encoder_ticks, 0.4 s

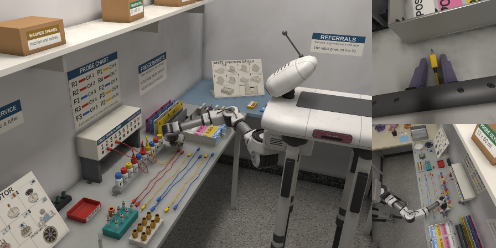R joints 55 99 -109 81 -119 92 118, 809 -329 866, 1 -71 -71, -100 -1 0, 26. Torso joints 598. Base. Camera 18 1495 1934, 34 -84 -43, -93 -38 0
2670,3174,803,2966,697,3097,3385,26,598,0,0,2048

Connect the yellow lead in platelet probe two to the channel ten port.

2670,3172,802,2965,698,3095,3385,0,598,0,0,2048
